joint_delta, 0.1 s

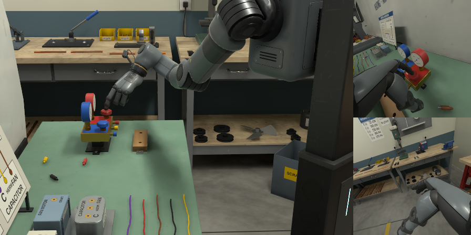R joints -64 31 44 144 -120 39 -111, 333 -379 287, 62 45 -64, 49 -86 -12, 96, tips 17 -13 122, 29 106 123, 6 107 125, -18 107 121. L joints 42 1 -16 50 -24 -103 144, 652 236 124, 34 16 -93, 45 -89 1, 48, tips 17 -5 124, 28 -94 124, 6 -44 75, -13 -40 67. Torso joints 780. Base. Camera -709 1113 671, 71 -61 -35, -65 -76 0

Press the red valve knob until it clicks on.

R500500502501501502501500 L479507519551510490476492t500495500i499508501m500500500r500500500 B500500500
